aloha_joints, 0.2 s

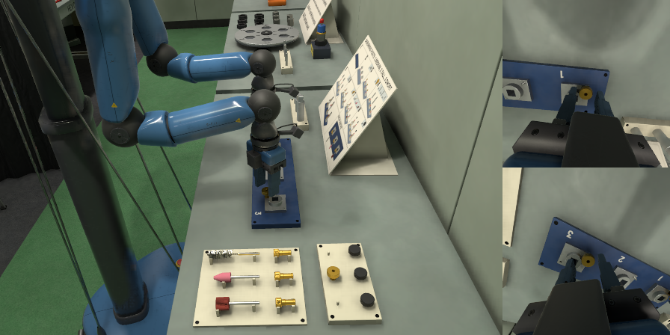R joints 12 -13 114 0 -101 145, 348 -275 64, 0 0 -100, -38 92 0, 44. L joints -35 9 91 0 -99 -165, 417 -20 63, 0 0 -100, 35 94 0, 36. Torso joints 809. Base. Camera 131 -1085 707, 18 80 -57, 97 -25 -5
[-0.610, 0.152, 1.585, 0.001, -1.736, -2.887, 0.38, 0.218, -0.223, 1.993, 0.001, -1.771, 2.530, 0.47, 0.809, 0.000, 0.000, 0.000]

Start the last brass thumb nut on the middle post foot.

[-0.595, 0.155, 1.601, 0.001, -1.756, -2.763, 0.38, 0.295, -0.188, 2.000, 0.001, -1.813, 2.243, 0.47, 0.809, 0.000, 0.000, 0.000]
